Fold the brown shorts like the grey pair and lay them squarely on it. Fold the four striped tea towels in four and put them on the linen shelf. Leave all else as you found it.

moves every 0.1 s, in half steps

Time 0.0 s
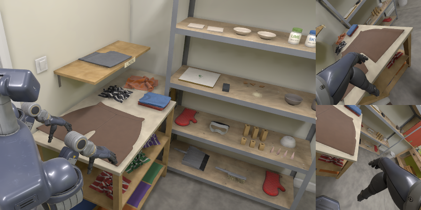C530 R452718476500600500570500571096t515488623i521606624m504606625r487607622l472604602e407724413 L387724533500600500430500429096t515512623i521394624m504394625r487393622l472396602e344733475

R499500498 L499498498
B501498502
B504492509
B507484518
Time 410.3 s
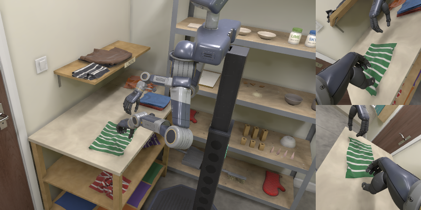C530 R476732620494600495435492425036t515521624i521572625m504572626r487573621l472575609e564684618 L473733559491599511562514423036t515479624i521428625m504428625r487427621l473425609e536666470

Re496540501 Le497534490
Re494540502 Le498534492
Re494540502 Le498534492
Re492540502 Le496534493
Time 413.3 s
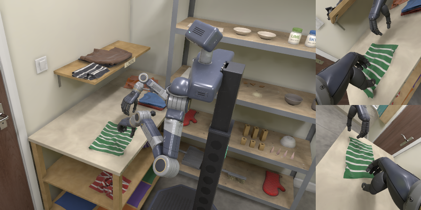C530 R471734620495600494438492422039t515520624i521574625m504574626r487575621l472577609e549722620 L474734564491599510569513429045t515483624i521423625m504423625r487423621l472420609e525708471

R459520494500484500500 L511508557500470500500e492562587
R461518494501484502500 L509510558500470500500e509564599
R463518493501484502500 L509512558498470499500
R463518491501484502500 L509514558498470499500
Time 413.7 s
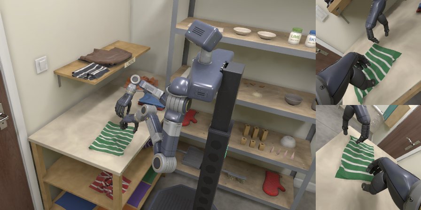C530 R462739618496600494449493414039t515520624i521574625m504574626r487575621l472577609e541718622 L476736577490599507584512447046t515484624i521423625m504423625r487422621l472420609e526721492

R463520491501484502500 L508516556498470501500
R464520491500484500500 L506516554498470501500
R466518490502486499500 L504518555499470498500
R466516490502486501500 L502522555498472494500e587496626
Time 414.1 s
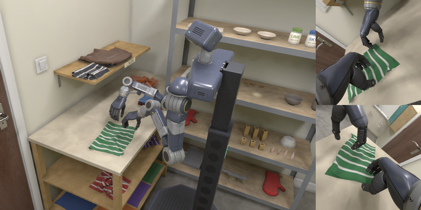C530 R454744616497600494459493409039t515520624i521574625m504574626r487575621l472577609e533713624 L477740589491600503594510468046t515484624i521423625m504423625r487422621l472420609e541727517

R468518488504486501500 L500524556498472494500
R468518488504486499500 L496524557499470496500
R467518486504486499500 L496528557501470496500
R469516485504488499500 L493530553500472494500
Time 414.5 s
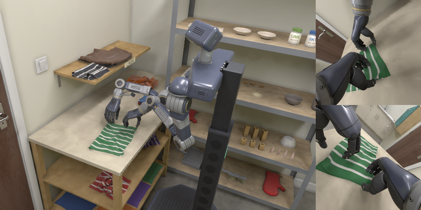C530 R446748614498600497470496405039t515520624i521574625m504574626r487575621l472577609e525705625 L477746602495600501599505490046t515484624i521423625m504423625r487422621l472420609e554722542

R476512488504490501500 L495524543499478496500
R483508492502492501500 L495516530499484498500
L498508515
hold
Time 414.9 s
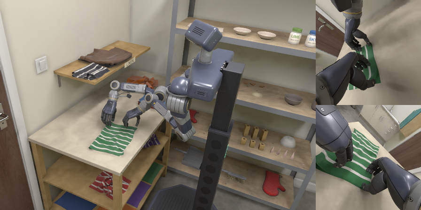C530 R442750612499600498476498403039t515520624i521574625m504574626r487575621l472577609e520700625 L476750609498600500600502502046t515484624i521423625m504423625r487422621l472420609e555717553

hold
hold
L501500498
L501502496
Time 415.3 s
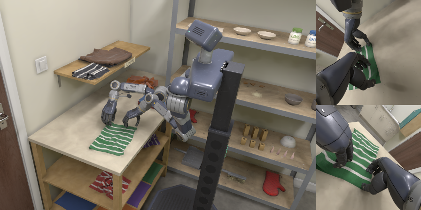C530 R442750612498600498475498403039t515520624i521574625m504574626r487575621l472577609e520700625 L476750609498600500600502502046t515484624i521423625m504423625r487422621l472420609e555717552

hold
hold
hold
R501510496 L499510498
R501520496 L496520499e490506494
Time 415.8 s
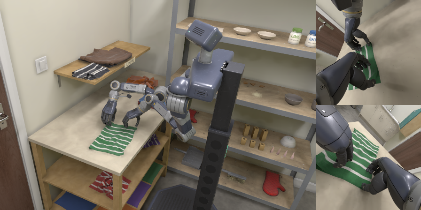C530 R442751612498600498475498403039t515520624i521574625m504574626r487575621l472577609e520700625 L475751609498600500600502502046t515484624i521423625m504423625r487422621l472420609e555717552

R501524496 L496524499
R499522498 L499520498
R501512498 L502512499
R502504499
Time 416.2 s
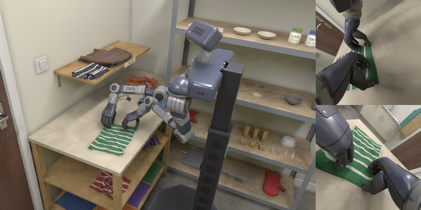C530 R441755612498600498475498403040t515520624i521574625m504574626r487575621l472577609e520700625 L475755609498600500600502502046t515483624i521423625m504423625r487422621l472420609e554718551

hold
hold
Rt500505500i500495500m500494500r500492500l500494500 L499504498t500491500i500508500m500508500r500508500l500509500
R501504498r500490500 L498504499t500487500i500512500m500512500r500512500l500513500e505496505
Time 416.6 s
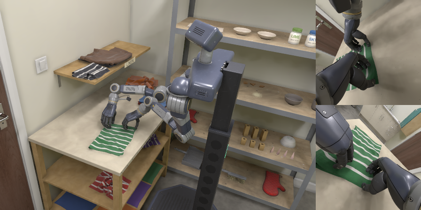C530 R441755612498600499475498403037t515520624i521572626m504572626r487571622l472574609e520700625 L475755609498600500600502502042t514483625i521426625m504427625r487426621l472425609e554718551

R500504494i500495500r500495500l500494500 L495504497i500512500m500511500r500512500e509494510
R502504491t500505500i500494500m500494500r500496500l500495500 L491504498t501493499i500502500m500500499r500504500l500504500e507494511
R500504492t500501500i500499500m500499500r500496500l500494500 L489504497t502487497i500504499m500501499r500504500l500503500e502496508
R499504490t500508499i500497499m500498499r500495500l500494500 L491504496t502483496i500506498m500503499r500504500l500503500
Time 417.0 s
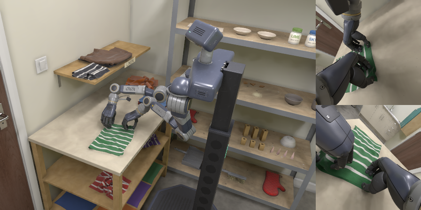C530 R441755611498600499475498403032t516520625i521567626m504567626r487565621l472567609e519700625 L473755609498600500600502502023t515472623i521435625m504432624r487435622l472433609e555717553

Rt501515497i500494498m500497498r500495500l500495500 L493504498
R502504491t501519496i500492498m500495498 L495502497
Rm500496499 L499500498500502500500t501496499i500503500m500502500r500502500l500502500
Ri500496500m500497500r500499500l501498500 L501500498t500497499i500503500m500502500l500503500
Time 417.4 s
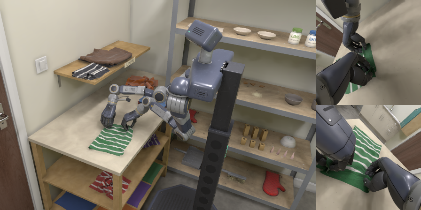C530 R441756610498600499475498403009t516537621i521560623m504562624r487561621l472563609e519700625 L472756609498600500600502501007t516460621i521439624m504437624r487439621l472436609e555717554

Rt500504499i500497500m500497500r500498500l501497500 Lt500498500r500502500
Rt500503500 Lt500500501r500502500l500502500
Rt499501500m500498500r500497500l500497500 Lt500502501i500501500m500501500l500502500
Rt499501500i500498500m500498500r500497500l500497500 L502502499501500502500t500499500i500502500m500502500r500502500
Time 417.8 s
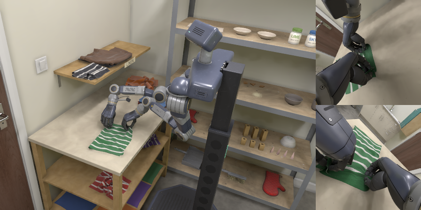C530 R441756610498600498475498403004t516539621i521557624m504560624r487558621l473560609e519700625 L472756609498600500600502501006t516460622i521440624m504438624r487441622l472439609e555717553

R502498499496500501500m500498500 L504502499501500504500i499503500l500502500
Rt500501500r500498500 L504502499499500504500t500498500
R502500501496500501500t500502500i500498500m500498500r500498500l500499500 L502502499499500504500t500497499m500501500r500502500
Rl500499500 Li500503499m500502500l500501500
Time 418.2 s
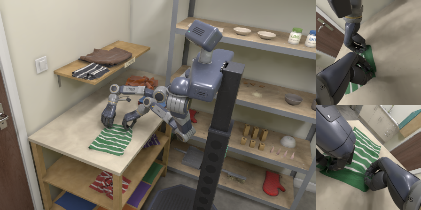C530 R441756610498600495475495403002t516540621i521556624m504558624r487555621l473558609e519700625 L472756609494600500600506501004t515459622i520441625m504440624r487442622l472441609e555717552

Rt500502500i500498499m500498500r500498500l500498500 L503502497t501497499i500504499r500502500l500502500
Rt500502500i500497499m500498500l500498500
Rr500498500
Rt500502500l500499500 Lt500497499m500501500
Rt500503499i499497499m500498500l500499500 Lr500501500
Ri499496499r500499500
Rl500499500 Lt501496499r500502500
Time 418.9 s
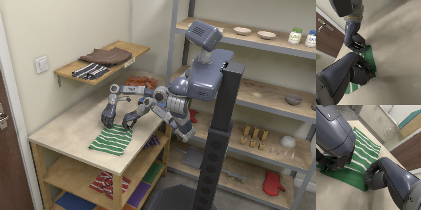C530 R441756610498600495476495403000t516540622i520555624m504555624r487552621l472555609e519700625 L472756609494600500600506501003t516459622i521442625m504441624r487444622l472442609e555717552

Rl500499500
Rt500504499r500499500 Lm500501500
Rl500499500 Li500504499
R502498499
R505492497i500496499m500498500 L503496497l501501500
R509486494 L506488492m500502499
R512476491 L510476489
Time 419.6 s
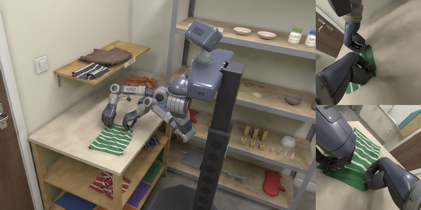C530 R442755610498600495476495403000t516540622i521555624m504555625r487552621l472554609e520701625 L472755608494600500600506501002t516459622i521442624m504442625r487445622l473443609e556718551

R513466488t500505499i500495499r500499500l500499500 L513468486
R515464488m500498499 L513464486
R516464490 L511466487m500501500
R514472492t500507498i500494498m500497499r500499500l500499500 L510472489
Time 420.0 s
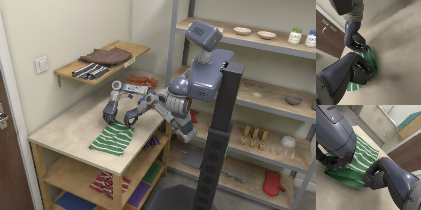C530 R445747607497600496476495403000t516540623i521555625m504554625r487551621l472553609e523704623 L475747606494600500600506501002t516459622i521442625m504442624r487445622l473443609e557717550

R509480494r500499500l500499500 L508480492
R505488495 L505488495t500496499
Rr500499500l500499500 Li500504499
Lr500501500
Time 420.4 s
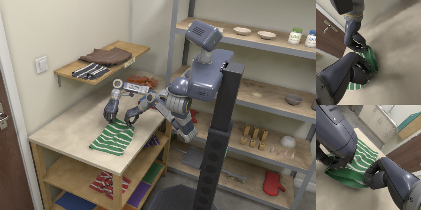C530 R446744606498600495475495403000t516540623i521555625m504554625r487550622l472552609e524705623 L475745605494600500600506501002t516459622i521443625m504442625r487445622l473443609e558717550

L502500499t500495499m500502499l500501500
R502498499
hold
L502498499r500501500
R501498498 Li500505498m500503499l500501500
L502498499
hold
Lt501495498
Li499505499
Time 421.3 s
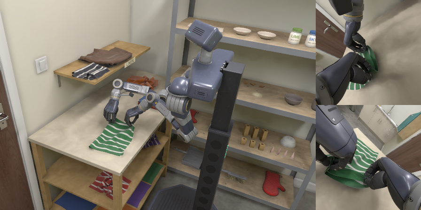C530 R446744606498600495475495403000t516540623i521555625m504554625r487549622l472551609e524705622 L476745605494600500600506501001t516458623i521443625m504443625r487446622l473445609e558717551

R502496499 L502496499
R502490499e498488499 L502490499e494494500
R502480499e498478499 L502482499r500501500e494484500
R501472498e498468501 L501472498t501494498e498472501
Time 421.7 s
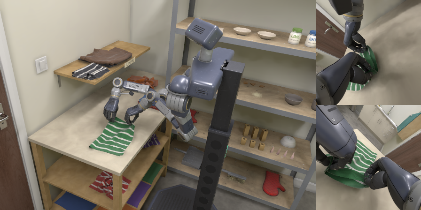C530 R446741606498600495476495403000t516540623i521555625m504554625r487549622l472551609e524703622 L476742605494600500600506501001t516459623i521443625m504443624r487447622l473445609e558715550

R501464498e498462501 L501464498e499462502
R502454499e496456501 L502454499e499458504
R502446499e496456501 L502448499e500454508
R502452499e496456501 L501452498e500456506
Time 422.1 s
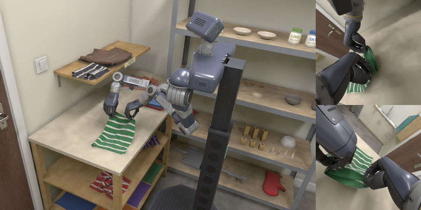C530 R446731606498600495476495403000t516540623i521555625m504554625r487549622l472551609e523694622 L476731605494600500600506501001t515459623i521443625m504443624r487447622l473445609e558707551

R501456498e498456501 L501456498e499458504
R501458498e498458501 L502458499e499458502
R501458498e498458501 L502458499e499458502
R502460499e499458502 L501462498e498460501
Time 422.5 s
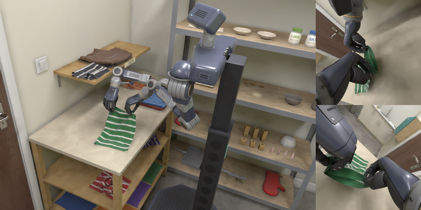C530 R446722606498600495476495403000t516540623i521555625m504554625r487549622l472551609e523685622 L476722605494600500600506501001t515459623i521443625m504443624r487447622l473445609e558697551

R502458499e499458502 L501460498e499460502
R502460499e498458501 L502460499e499460502
R502458499e498458501 L502458499e499458504
R501460498e498458501 L501460498e499460502
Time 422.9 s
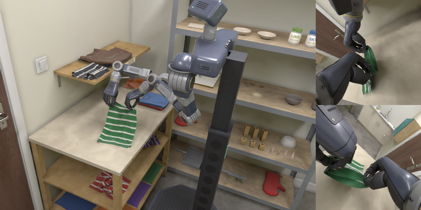C530 R446713606498600495476495403000t516540623i521555625m504554625r487549622l472551609e523676622 L475713605494600500600506501001t515459623i521443625m504443624r487447622l473445609e558688551

R501462498e498458501 L501462498e498460501
R503460497e498458501 L502460499e499460502
R504458499e498458501 L502458499e499458502
R502458499e498456501 L501458498e499458502
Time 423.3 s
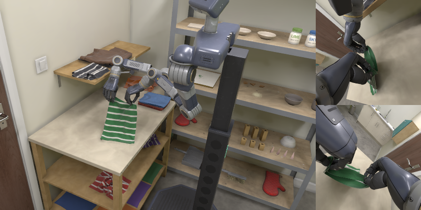C530 R446704606498600495476495403000t516540623i521555625m504554625r487549622l472551609e523667622 L475704605494600500600506501001t515459623i521443625m504443624r487447622l473445609e558680551

R502460499e498456501 L501460498e499458502
R502458499e498456501 L502460499e499458502
R501456498e498456501 L504456499e499458502
R501456498e496456501 L503456497e499458502
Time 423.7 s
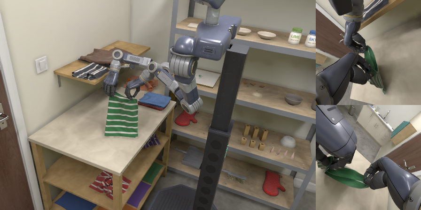C530 R446695606498600495475495403000t516540623i521555625m504554625r487549622l472551609e523658622 L476695605494600500600506501001t515459623i521443625m504443624r487447622l473445609e558670551

R502458499e498458501 L501458498e499458502
R504460499e498458501 L502462499e499460502
R503468497e499458502 L502468499e498462499
R501478498e499464502 L501478498e497468497
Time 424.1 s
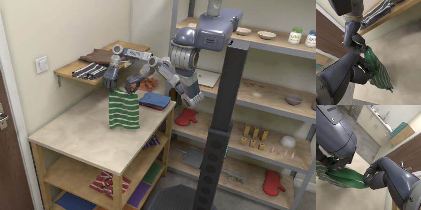C530 R446687606498600495476495403000t516540623i521555625m504554625r487549622l472551609e524649622 L475687605494600500600506501001t515459623i521443625m504443624r487447622l473445609e558662551

R502486499e498478501 L501488498e498482501
Le499494502
hold
hold
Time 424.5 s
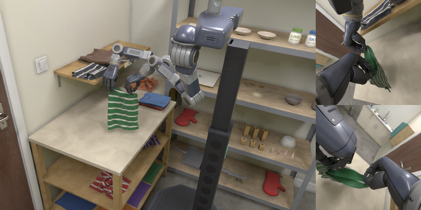C530 R446686606498600495476495403000t516540623i521555625m504554625r487549622l472551609e524647622 L475687605494600500600506501001t515459623i521443625m504443624r487447622l473445609e558659550

hold
hold
hold
hold
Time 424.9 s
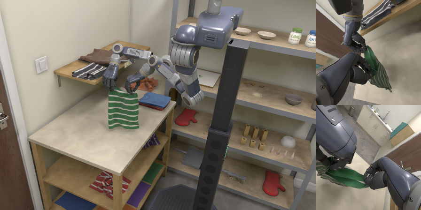C530 R446686606498600495476495403000t516540623i521555625m504554625r487549622l472551609e524647622 L475687605494600500600506501001t515459623i521443625m504443624r487447622l473445609e558659550

hold
hold
hold
hold
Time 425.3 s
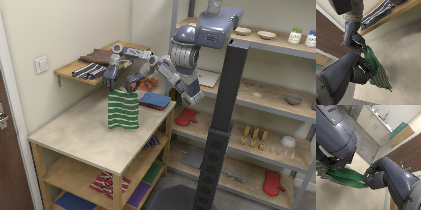C530 R446686606498600495476495403000t516540623i521555625m504554625r487549622l472551609e524647622 L475687605494600500600506501001t515459623i521443625m504443624r487447622l473445609e558659550

hold
hold
hold
hold
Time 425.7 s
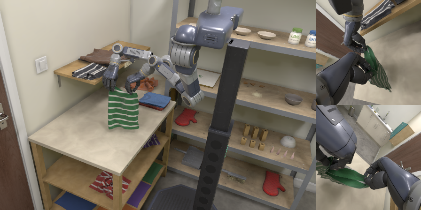C530 R446686606498600495476495403000t516540623i521555625m504554625r487549622l472551609e524647622 L475687605494600500600506501001t515459623i521443625m504443624r487447622l473445609e558659550

hold
hold
hold
R507496486500506500500 L508496477500506500500
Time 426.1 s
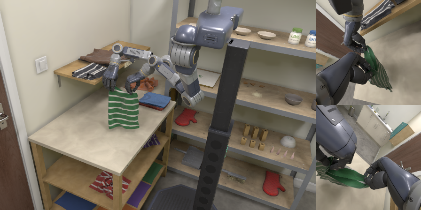C530 R446686606498600495475495403000t516540623i521555625m504554625r487549622l472551609e524647622 L476687605494600500600506500001t515459623i521443625m504443624r487447622l473445609e558659550

R509492471500514500500 L514494453500514500500
R512490460500522500500 L517494431500522500500
R514488453498526501500 L518492421500526500500e451540376
R515490461498524501500 L516492434500524500500i500505498e434532381
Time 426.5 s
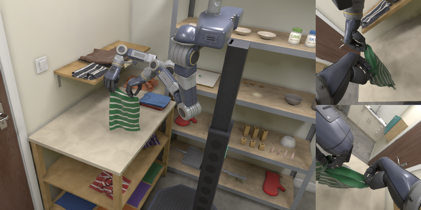C530 R448684597497600495459494409000t516540623i521555625m504554625r487549622l472551609e530652618 L479685590494600501598506484001t516459623i521443625m504443625r487447622l473445609e552667530

R511494479500520500500 L507492457500520500500e416516400
R512496491500518500500 L505494470499516498500e390502403
R511494493500516500500 L506494474499516498500
R517494494500520500500 L506496467498520501500
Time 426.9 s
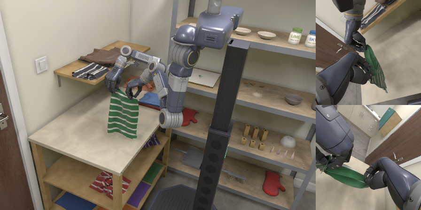C530 R450683595496600496447494415000t516540623i521555625m504553625r487549622l472551609e535656615 L479684583494600502595506470001t516459623i521443625m504443625r487447622l473445609e529667507

R526494495498528501500 L506496461500526500500
R531494498498532501500 L508496461499530498500
R531494498500532500500 L507494465499532498500
R528494503500532500500 L505494472500532500500
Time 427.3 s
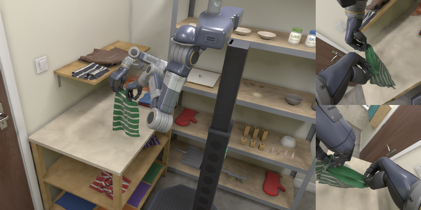C530 R456682594495600496428494431000t516540623i521555625m504553625r487549622l472551609e545662613 L480683575495600503586506449001t516459623i521443625m504443625r487447622l473445609e515658487

R524494506500532500500 L502494477500530500500
R523494508500532500500 L499494480500530500500
R524492506500530500500 L497490480498530501500
R526490504501530502500 L495488481499530502500e491460457
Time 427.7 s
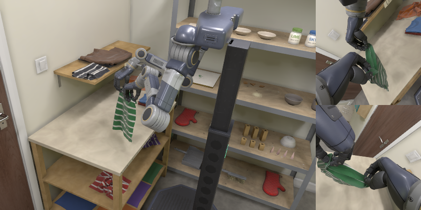C530 R461681595494600497414493450000t516540623i521555625m504553625r487549622l472551609e553665613 L480682570495600503572505431001t516459623i521443625m504443625r487447622l473445609e510648475

R525488502499532504500 L491486482500532506500e494460462
R527484501498532507500 L487484483500530506500
R527480501498530507500 L484480486498530507500
R523476502500530506500 L481476491498530507500
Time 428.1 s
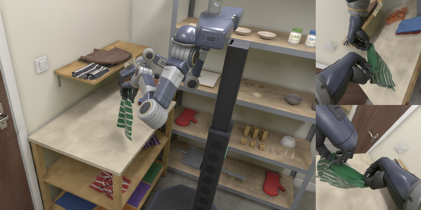C530 R466677596488599498405488472000t516540623i521555625m504553625r487549622l472551609e562667613 L476678567491600504553508415001t516459623i521443625m504443625r487447622l473445609e507637466

R522472505500532506500 L480472495500530506500
R518470506498532507500 L479468499500530506500
R517466508498530507500 L480464501498530507500
R514456515501528510500 L480454511501526510500
